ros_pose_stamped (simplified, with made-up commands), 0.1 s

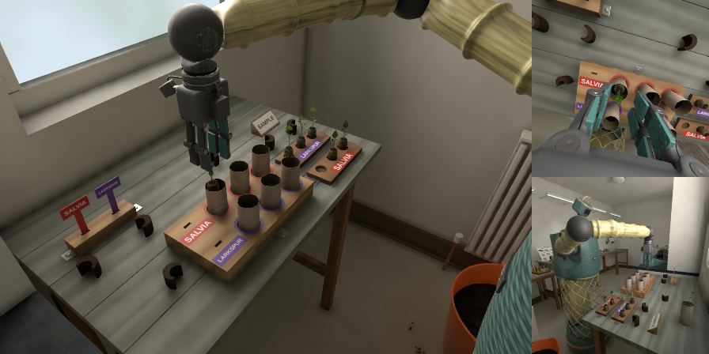R 719 37 1034, 0 0 -100, 1 -100 0, 40. Camera 258 434 1451, 49 -61 -62, -78 -62 0
pose: {position: {x: 0.7190, y: 0.0371, z: 1.0344}, orientation: {x: -1.000, y: -0.005, z: -0.002, w: 0.001}}
gripper: {position: 0.0397}

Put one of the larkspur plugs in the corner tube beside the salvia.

pose: {position: {x: 0.7196, y: 0.0154, z: 1.0561}, orientation: {x: -0.997, y: 0.073, z: -0.002, w: 0.001}}
